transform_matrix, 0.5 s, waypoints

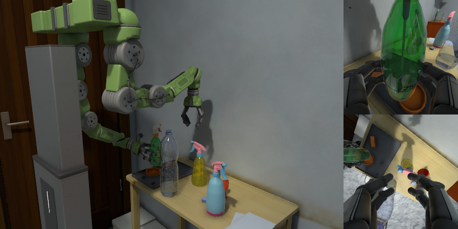R 525 -159 330, 0 0 -100, 49 -87 0, 30, tips 19 -23 147, 18 23 146, -18 24 147, -18 -23 147. L 468 71 109, 47 -84 -29, -87 -49 1, 66, tips 18 43 146, 18 -40 141, -18 -40 140, -18 44 146. Base. Camera -505 -1035 681, 69 69 -22, 71 -71 -1
right matrix: 0.872 0.490 0.004 0.525 0.490 -0.872 -0.003 -0.159 0.002 0.005 -1.000 0.330; gripper: 0.030; thumb: 0.019 -0.023 0.147; index: 0.018 0.023 0.146; middle: -0.018 0.024 0.147; ring: -0.018 -0.023 0.147
left matrix: 0.155 -0.871 0.466 0.468 -0.247 -0.491 -0.835 0.071 0.956 0.015 -0.292 0.109; gripper: 0.066; thumb: 0.018 0.043 0.146; index: 0.018 -0.040 0.141; middle: -0.018 -0.040 0.140; ring: -0.018 0.044 0.146
base: 0.000 0.000 0.000

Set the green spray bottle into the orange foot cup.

right matrix: 0.872 0.490 0.005 0.523 0.490 -0.872 -0.003 -0.160 0.003 0.005 -1.000 0.331; gripper: 0.031; thumb: 0.019 -0.024 0.147; index: 0.018 0.023 0.147; ring: -0.018 -0.023 0.146
left matrix: 0.152 -0.877 0.456 0.452 -0.252 -0.481 -0.840 0.067 0.956 0.013 -0.294 0.105; gripper: 0.052; thumb: 0.018 0.019 0.142; index: 0.018 -0.008 0.131; middle: -0.018 -0.007 0.129; ring: -0.018 0.006 0.136
